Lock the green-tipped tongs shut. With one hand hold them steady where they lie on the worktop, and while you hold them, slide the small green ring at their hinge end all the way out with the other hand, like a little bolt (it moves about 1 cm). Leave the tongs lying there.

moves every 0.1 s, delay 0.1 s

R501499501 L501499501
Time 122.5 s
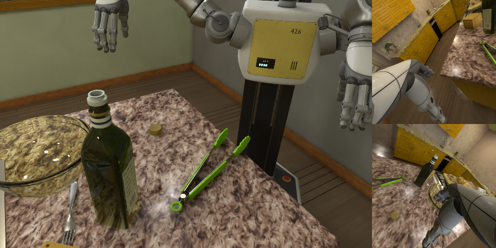C534 R455563448500600500477500403104t509490633i525612635m507613635r489613631e461523562 L592584391500600500523500597103t509510633i525388635m507387635r489387631e685555418

R502500501t501503501i500497501m500496500r500496500 L500499501500501500500t501496501i500504501m500504500r500504500
R504503500500499501500t501507501i500493501m500493500r500493500 L498500501500502500500t501493501i500507501m500507500r500507500
R506507498499497501500t502510500i500490500m500490500r500490500 L494501501500505500500t501491500i500509500m500510500r500510500
R509512496499496502500t502510500i500490499m500490500r500490500 L490502501500508500500t502490500i500509500m500510500r500510500
R511517492499494502500t501509500i500491499m500489500r500490500 L485503501500512501500t502490500i500510500m500511500r500510500
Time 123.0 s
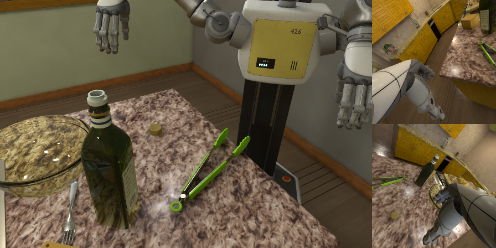C534 R456564448500600500479500402091t510498634i525604636m506605635r489606631e460524561 L591584392501600500526500597091t510503634i525396636m506395635r489394631e684556417

R514521489499493503500t501504500i500497500m500495500r500495500 L482504502500514501500t500494500i500503500m500503500r500505500
R515523486499492503500t501504500i500497500m500496500r500496500 L479505501501516501500t501479499i499511500m500507499r500504500
R516525484498491504500t500504500i500496500m500499500 L476506502501518501500t500499500i500500499m500502500
R517526481498490504500t500512500i500491500m500496500r500499500e466551472 L474507502501520501500t500499500i500501500m500502500
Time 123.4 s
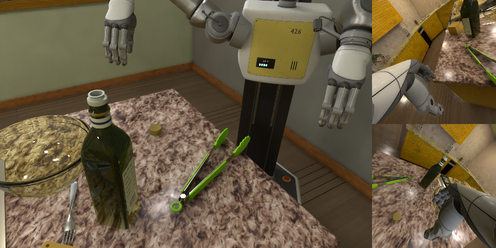C534 R461573443496600499488498401074t511506634i525597635m506596635r489597631e456528557 L583586392500600501544499590068t512489634i524405636m506404635r489403631e681558416

R516526478498489504500t500501500i500499500m500499500e457579461 L473507502501521501500t499509500i501497500m500499501
R515525476498490503500t500497500i500503500 L472507501501521501500
R515524474498490503500m500501500 L473508502501520501500
R517522473498490504500 L475508502500520501500
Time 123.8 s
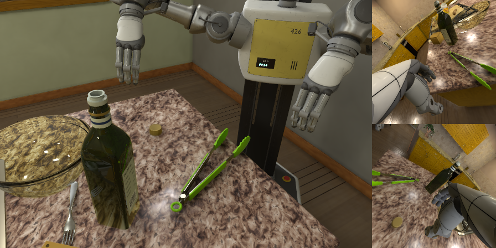C534 R466584434491599495503495400067t512510634i525593635m506594635r489595631e443553544 L571589392501600503568498573070t512492634i525406636m506405636r489405631e675563413

R517520472498489505500 L476508502500520501500
R516519472498489505500 L475508502501520501500
R513519471498490504500 L474509502501520501500
R512519469498490504500 L473509502501520502500
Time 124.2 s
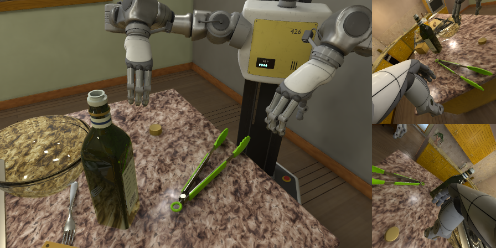C534 R472592422486599491518494402071t512508634i525595635m506594635r489595631e439570528 L561593393501600503586497551071t511493634i525405636m506405636r489405631e667566411

R512517469498490504500 L474510502501520502500
R513516468498490504500 L475510502500520501500
R512515468498490504500 L476511502500520501500
R511514468498490504500 L475511502501520501500
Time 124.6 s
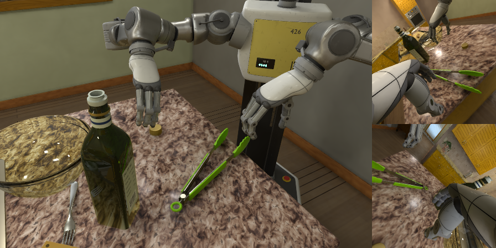C534 R477600408482598487532494406071t512508634i525595635m506594635r489595631e441581513 L549597393501600505597498524071t511493634i525405636m506405636r489405631e657570409

R511513467498490504500 L475512502501520501500
R510513466498490504500 L475512502500520501500
R510513467498489504500 L476513502500520501500
R510511467497490504500 L477513502500520501500
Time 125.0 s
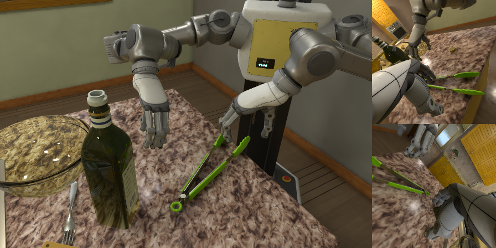C534 R481607394479596483546494411071t512508634i525595635m506594635r489595631e445587500 L538602393502600506600498495071t511493634i525405636m506405636r489405631e645574409

R509510468497490504500 L478513502500519500500
R508510469498491504500 L480513501500518500500
R507508471498492503500 L482513501501517501500
R507507474498492503500 L484512502501516501500
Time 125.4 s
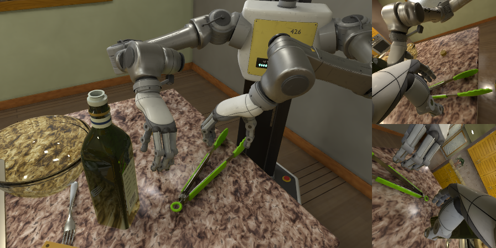C534 R484611380477595478558495419071t512508634i525595635m506594635r489595631e450591489 L529608394503600506595499468071t511493634i525405636m506405636r489405631e630576410

R507505477498493503500 L486511502500514501500
R506504481498494503500 L489509502499511500500
R505503485499496502500 L491508502499509500500
R504502489499497501500 L494505502500507500500
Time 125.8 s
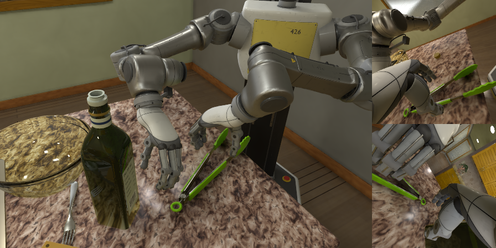C534 R486614369475593473566496425071t512508634i525595635m506594635r489595631e455592480 L522613394504600506586500450071t511493634i525405636m506405636r489405631e618578414

R502501493499498501500 L497503501500504500500
R502500497 L499501501500502500500
hold
hold
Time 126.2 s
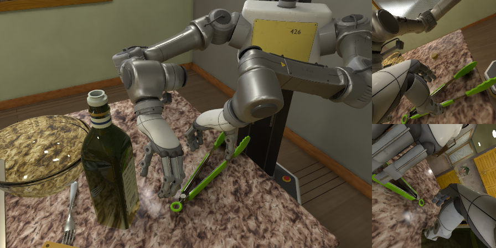C534 R487616366475593472569497428071t512508634i525595635m506594635r489595631e457593477 L520615394504600506583500444071t511493634i525405636m506405636r489405631e612577416

hold
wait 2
R502498501 L503498502
hold
L503498502
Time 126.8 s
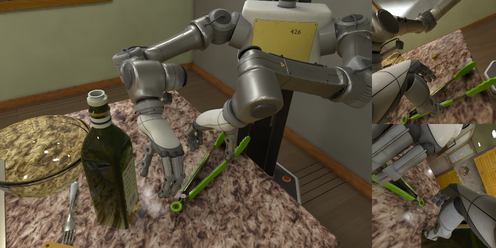C534 R487616366475593472569497427071t512508634i525595635m506594635r489595631e457593477 L520615394504600506583500444071t511493634i525405636m506405636r489405631e612577416

R501498502
hold
L501500501
R502499501 L501506500
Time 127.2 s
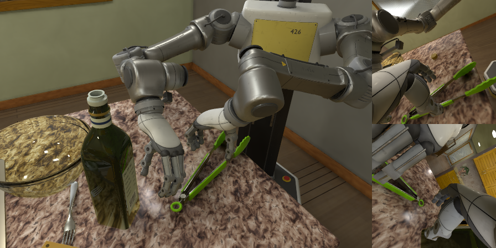C534 R487615366475593472569497427071t512508634i525595635m506594635r489595631e457593478 L520615394504600506583500444071t511493634i525405636m506405636r489405631e613578416

R503500501 L501512499e495503502
R504502502 L501518499
R504503503 L500520500t500499500i500501500m500502500r500502500
R504503503 L501520501500500501500t501495500i500504500m500505500r500505500
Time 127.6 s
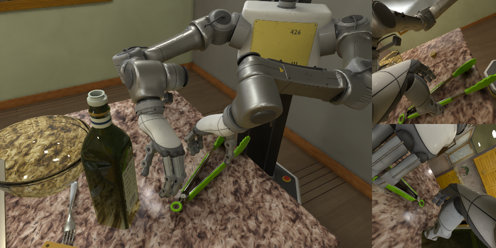C534 R487616366475593472569497427071t512508634i525595635m506594635r489595631e457593478 L520620393504600506583500444071t511493634i525405636m506405636r489405631e613579416

R503504503 L501517501t501492500i500507500m500508500r500508500
R503504502500499500500 L502512501t502490500i500510500m500510500r500510500
R503505502 L501507501t502489500i500510500m500511500r500511500
R503505502 L502503501t502490500i500511500m500511500r500511500
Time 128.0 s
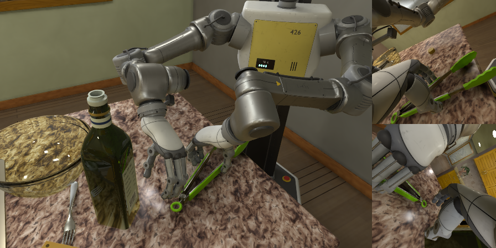C534 R488618367475593472569497428071t512508634i525595635m506594635r489595631e457594478 L520627393504600506583500444056t513485634i525413636m506414636r489413631e613584416

R502505502 Lt500501500i500501500m500501500r500505500
R502505501 Lt500487497i499507498m500502498
R502505501 Lt502470492i498515496m500506497
R502505501 L501500501t504458485i498523494m500512496r500507499
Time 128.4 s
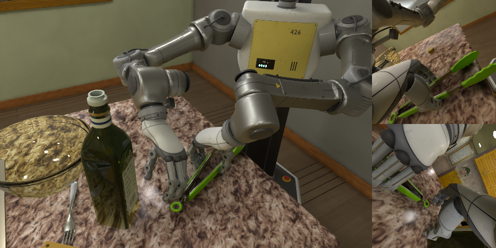C534 R489620367475593472569497428071t512508634i525595635m506594635r489595631e457596479 L520628393504600506583500444044t514480634i525419635m506420635r489422631e613584416

R501504501 Lt501470489
R502504501 L501499502t500477490i498526491m500513497r500506499
R502503501 Lt499480493i498525492r500504499
R501502501 L502500501t498485495i498520494m499510498
